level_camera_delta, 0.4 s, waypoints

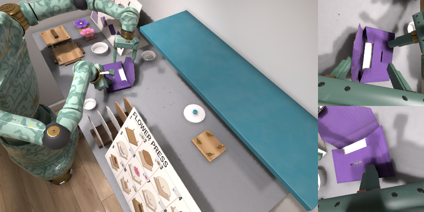R -208 829 687, 31 85 43, 30 34 -89, 0. L -141 774 779, -18 89 -41, -93 -29 -23, 80. Base. Camera 870, 4 83 55, 100 -5 0

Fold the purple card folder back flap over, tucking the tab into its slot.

R500505500499500500500 L451502481505495486516 B500500500
